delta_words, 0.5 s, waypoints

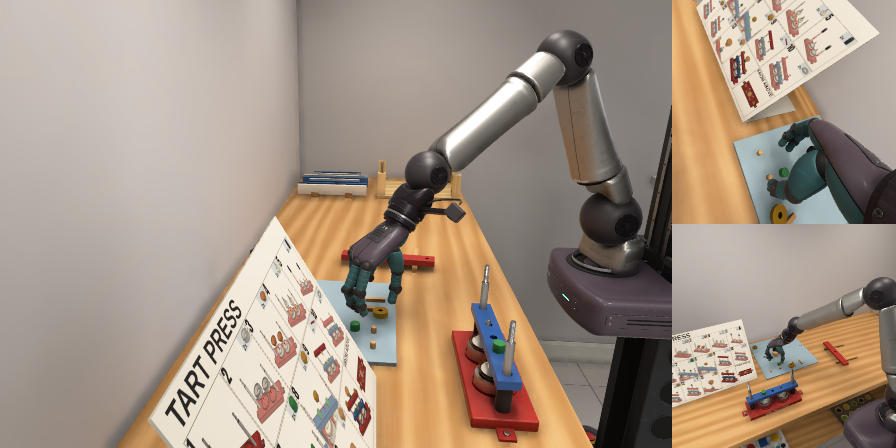R 70 407 779, 1 100 1, -85 2 -52, 50, tips 15 14 125, 24 79 125, 7 79 126, -10 40 66, -22 39 59. Base. Camera 488, 0 32 95, 100 0 0

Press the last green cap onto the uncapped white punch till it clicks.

R left 34 down 33 away 32 ccw 8 tipleft 1 close 1t500501500i500500500m500500500r500500500l500500500 B500500500
